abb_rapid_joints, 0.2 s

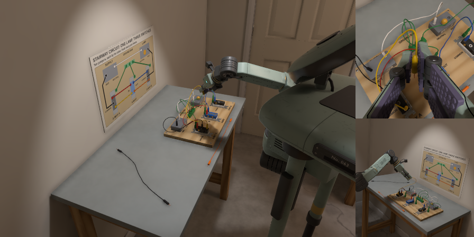R joints 73 101 -58 124 -103 87 60, 730 -72 224, 71 -9 -70, -12 -99 0, 7. Torso joints 617. Base. Camera -180 715 823, 69 -48 -54, -58 -81 -2
MoveAbsJ [72.8,101.3,-58.0,124.3,-102.5,87.1,60.4], vmax, fine, tool0;
g_MoveTo 7.2;
Set_torso [617.3];
Set_base [0.0,0.0,0.0];

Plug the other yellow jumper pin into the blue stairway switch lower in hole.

MoveAbsJ [79.5,91.2,-60.6,126.2,-108.8,76.2,46.7], vmax, fine, tool0;
g_MoveTo 0.1;
